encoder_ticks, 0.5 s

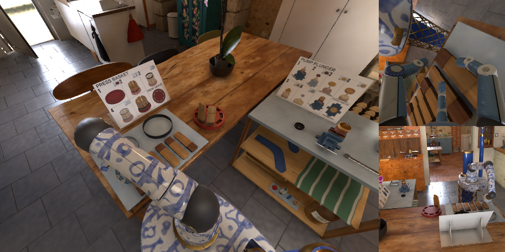R joints -19 65 -19 80 19 90 -8, 404 59 848, -77 0 -64, 64 0 -77, 64, tips 0 -40 147, 35 20 146, -34 20 147. Torso joints 565. Base. Camera -4 96 1586, 46 -46 -76, -70 -71 0
1836,2789,1827,2957,2264,3067,1959,64,0,-40,147,35,20,146,-34,20,147,565,0,0,2048

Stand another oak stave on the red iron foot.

1840,2827,1837,2934,2271,3050,1964,64,0,-40,147,35,21,146,-35,21,146,565,0,0,2048
